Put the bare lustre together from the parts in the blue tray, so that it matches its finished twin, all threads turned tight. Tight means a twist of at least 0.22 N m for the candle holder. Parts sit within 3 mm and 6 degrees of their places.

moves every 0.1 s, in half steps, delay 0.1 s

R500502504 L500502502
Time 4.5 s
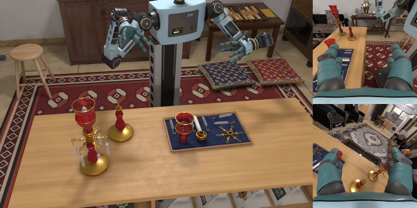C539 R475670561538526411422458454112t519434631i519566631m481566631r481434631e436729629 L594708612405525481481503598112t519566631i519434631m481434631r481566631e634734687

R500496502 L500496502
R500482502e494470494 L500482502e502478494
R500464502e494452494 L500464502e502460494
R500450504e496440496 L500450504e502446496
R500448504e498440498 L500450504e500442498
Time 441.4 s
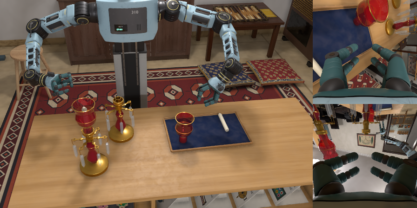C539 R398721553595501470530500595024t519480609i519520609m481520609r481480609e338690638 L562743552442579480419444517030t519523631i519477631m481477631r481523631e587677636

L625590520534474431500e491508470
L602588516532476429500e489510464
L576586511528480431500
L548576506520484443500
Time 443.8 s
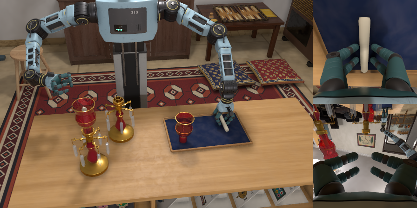C539 R398721553595501470530500595024t519480609i519520609m481520609r481480609e338690638 L589780557500600500401500486024t519520631i519480631m481478631r481520631e580687622

Lt500494500i500505500m500506500r500494500
Lt500494500i500505500
Lt500499500i500500499m500506500r500494500
Lt500495498i500507498m500507498r500493498
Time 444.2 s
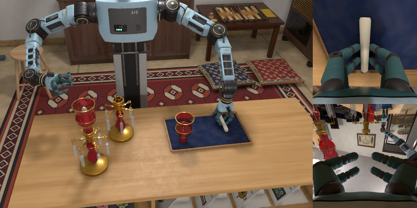C539 R398721553595501470530500595024t519480609i519520609m481520609r481480609e338690638 L589780557500600500401500486017t518516632i519483632m481483632r481516632e580687622

Lt500489495i500516493m500516493r500484493
Lt500483493i500525489m500523489r500476488
Lt500483492i500525488m500524488r500475487
Lt500484493r500476488
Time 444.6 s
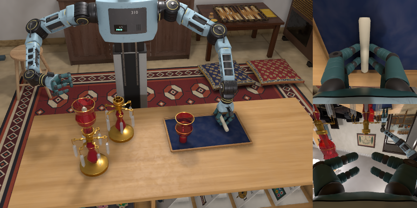C539 R398721553595501470530500595024t519480609i519520609m481520609r481480609e338690638 L590780557500600500401500486014t518514631i519484631m481485631r481515631e580688622

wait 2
L502488502
L500464502500498502500
L492428500502492508500
L476400499503484518500
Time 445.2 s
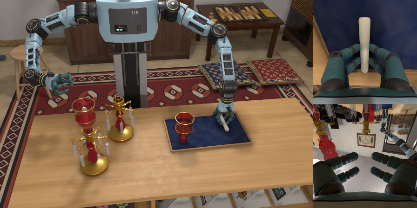C539 R398721552595501470530500595024t519480609i519520609m481520609r481480609e338690638 L590779557500600500401500486014t518514631i519484631m481485631r481515631e580687622

L444384496507476530500
L416380491513470540500
L390382486516466547500
L374388484520464549500
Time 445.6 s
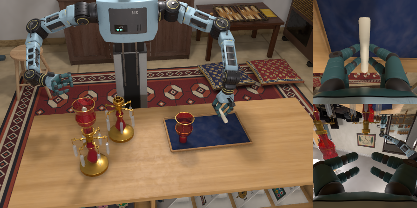C539 R398721553595501470530500595024t519480609i519520609m481520609r481480609e338690638 L583762556487599502404488475014t518514631i519484631m481485631r481515631e583681626

L362396483522462549500
L357400483524464549500
L353406483528464549500e489490470
L351412481530466549500
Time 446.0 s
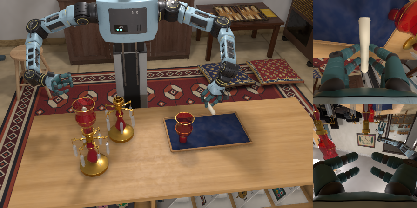C539 R398721552595501470530500595024t519480609i519520609m481520609r481480609e338690638 L562745553462592507417469454014t518514631i519484631m481485631r481515631e583679624

L347416481532468547500
L347420479534470547500
L345422479536470547500
L343424479538472547500
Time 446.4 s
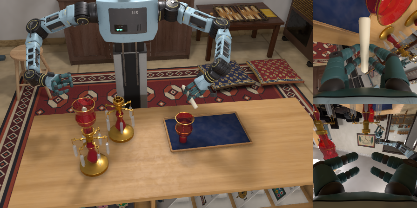C539 R398721552595501470530500595024t519480609i519520609m481520609r481480609e338690638 L537731550439578512436460435014t518514631i519484631m481485631r481515631e581679619

L341428478540474545500
L341430478540476545500
L341434476542478545500
L339436476544480546500
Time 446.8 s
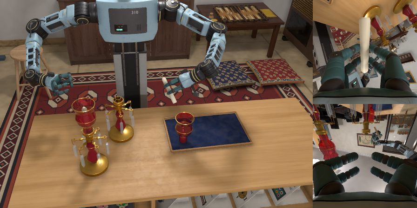C539 R398721552595501470530500595024t519480609i519520609m481520609r481480609e338690638 L512719546420558516456462418014t518514631i519484631m481485631r481515631e576682611

L337440474544482546500e438526440
L337442474546484546500
L337448472547488544500
L341458470547490542500
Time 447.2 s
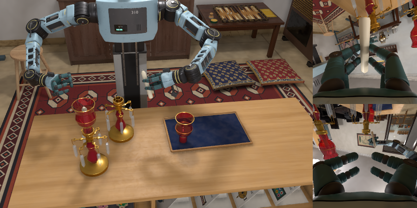C539 R398721552595501470530500595024t519480609i519520609m481520609r481480609e338690638 L486709542407533518473475407014t518514631i519484631m481485631r481515631e567686602

L355474471543492540500
L375492474537494533500
L415516483527496525500
L452532490
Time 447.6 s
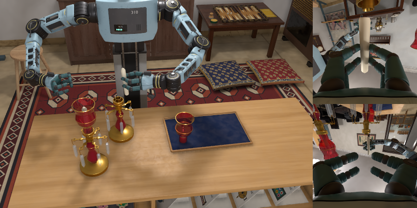C539 R398721552595501470530500595024t519480609i519520609m481520609r481480609e338690638 L463703537402509520480493402014t518514631i519484631m481485631r481515631e552692594

L480530497508498508500
hold
hold
L500504502
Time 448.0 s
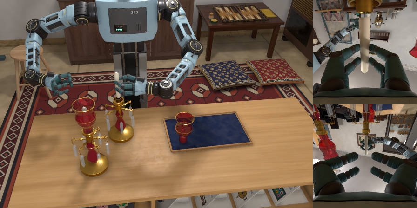C539 R398721552595501470530500595024t519480609i519520609m481520609r481480609e338689638 L456707535402501519481499402014t518514631i519484631m481485631r481515631e545696593

hold
hold
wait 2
L502504504
L500510504
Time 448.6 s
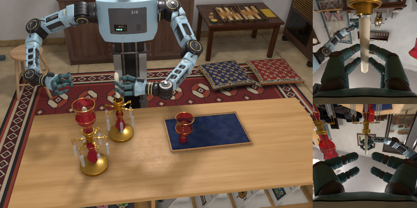C539 R398721552595501470530500595024t519480609i519520609m481520609r481480609e338690638 L456707535402500519481499402014t518514631i519484631m481485631r481515631e545697593

L500514502
L502516502
L502516502
L502516502
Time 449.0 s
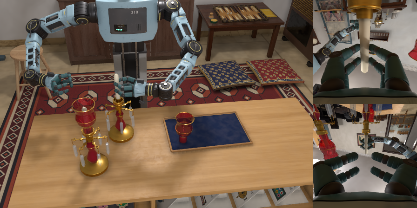C539 R398721552595501470530500595024t519480609i519520609m481520609r481480609e338690638 L456709535402500519481499402014t518514631i519484631m481485631r481515631e544697593

L502516502
L502516502
L502516502
L502518502
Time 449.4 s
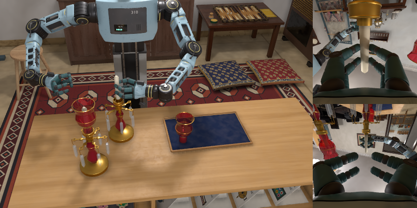C539 R398721552595501470530500595024t519480609i519520609m481520609r481480609e338690638 L456712535402500519481499402014t518514631i519484631m481485631r481515631e543698593

L502518502
L502518502
L502514502
hold
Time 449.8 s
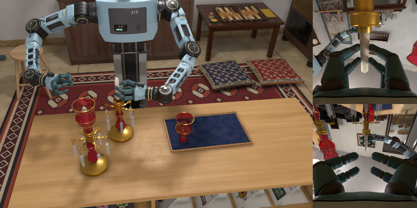C539 R398721552595501470530500595024t519480609i519520609m481520609r481480609e338690638 L456714535402500519481499402014t518514631i519484631m481485631r481515631e542699593

L502500502
hold
hold
hold
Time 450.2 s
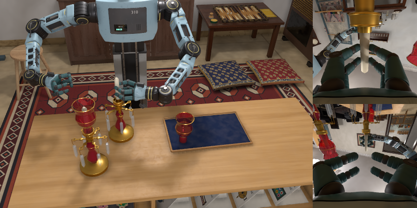C539 R398721552595501470530500595024t519480609i519520609m481520609r481480609e338690638 L456714535402500519481499402014t518514631i519484631m481485631r481515631e542699593

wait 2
Lt500490496i500518492m500517493r500483493
L502502502t500497499i500505498m500505498r500495498
Lt500501500i500499500m500499500r500501500
Lt500503500i500497500m500497500r500503500
Lt500505500i500495500m500495500r500505500
Lt500508500i500493500m500493500r500507500
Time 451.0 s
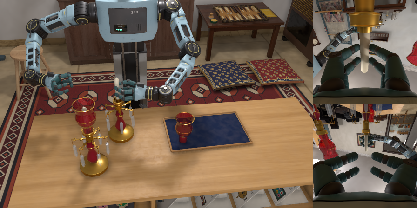C539 R398721552595501470530500595024t519480609i519520609m481520609r481480609e338690638 L456714535402500519481499402018t518516631i519482631m481482631r481517631e542699593

Lt500506500i500495500m500495500
Lt500503500i500498500r500503500
L506500502
L518500499
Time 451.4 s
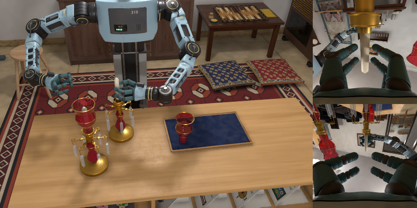C539 R398721552595501470530500595024t519480609i519520609m481520609r481480609e338690638 L456714535402501519481499402031t518523631i519477631m481477631r481523631e542699593

L534500495t500507500i500493500m500493500r500507500
L554500494502498498500t500519500i500481500m500481500r500519500
L572500497504496494500t500529500i500470500m500470500r500530500
L586494509509488484500t500528500i500469500m500470500r500531500
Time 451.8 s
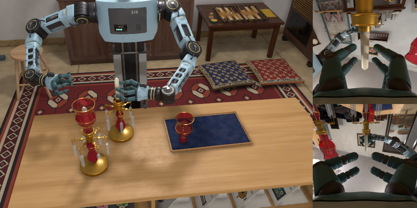C539 R398721552595501470530500595024t519480609i519520609m481520609r481480609e338690638 L460714535402501519481499402044t518531631i519471631m481470631r481529631e544699593

L595490527511482474500t500519499m500479499r500522499
L602486550515474467500
L606482568517470463500
L607482580519468461500
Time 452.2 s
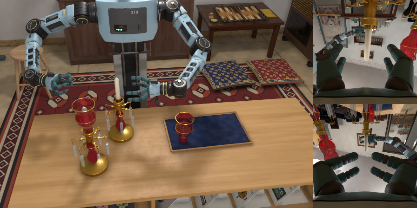C539 R398721552595501470530500595024t519480609i519520609m481520609r481480609e338690638 L474713537401512510491506401101t518559631i519441632m481442631r481558631e559695601

L609482584519466461500
L609486584519464461500
L611488580519462463500
L614492574519462463500
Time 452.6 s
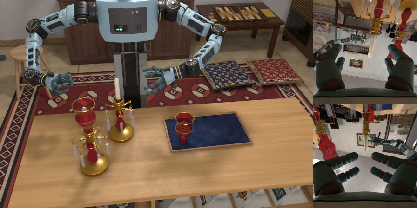C539 R398721553595501470530500595024t519480609i519520609m481520609r481480609e338690638 L491711549406533493513516402103t518559631i519440631m481441631r481560631e580683619

L616498566517460465500
L620506554517458465500
L623516538515456467500
L622530514515456467500
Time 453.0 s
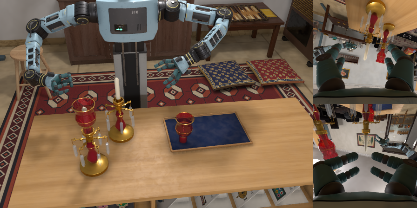C539 R398721553595501470530500595024t519480609i519520609m481520609r481480609e338690638 L510710559418552477538520410103t518560631i519440631m481441631r481560631e588671640

L616542488513454468500
L603554460511452468500
L590562439511450468500
L571570420509450468500
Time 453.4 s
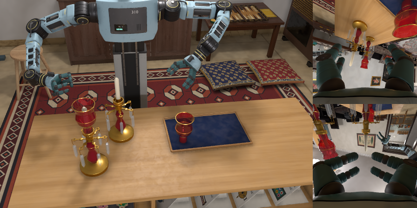C539 R398721553595501470530500595024t519480609i519520609m481520609r481480609e338690638 L529716559436567463562518424103t518560631i519440631m481440631r481560631e589667650

L553572410507448470500
L535574409503450472500
L519572415501452474500e487530421
L507568426499460478500e483528423
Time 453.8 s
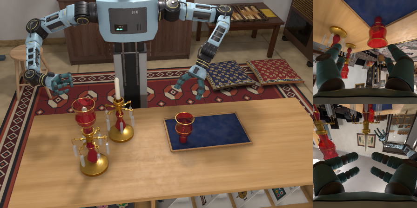C539 R398721552595501470530500595024t519480609i519520609m481520609r481480609e338690638 L539727545459578453582510444104t518560631i519440631m481440631r481560631e588671642

L496560438499468482500e482526433
L492554452498478488500
L491546466
L493532480
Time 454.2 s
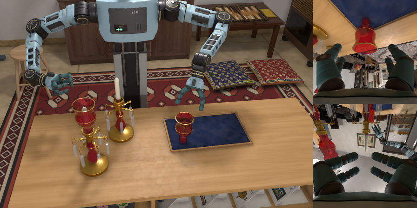C539 R398721552595501470530500595024t519480609i519520609m481520609r481480609e338689638 L540737535476581447592501461104t518560631i519440631m481440631r481560631e586676631

hold
hold
hold
hold
